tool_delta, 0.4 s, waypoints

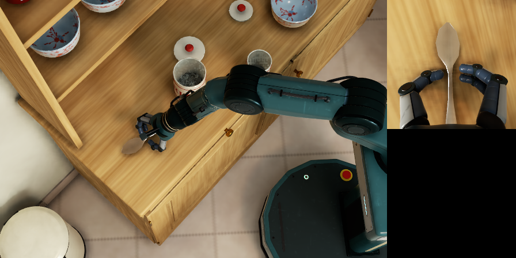R -135 1510 502, -57 82 -5, -51 -31 80, 23, tips 0 -19 108, 10 18 109, -10 19 109. Camera 2408, 0 94 33, 100 0 0

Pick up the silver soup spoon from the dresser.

R499499502500500500498t500502500i500498500m500498500
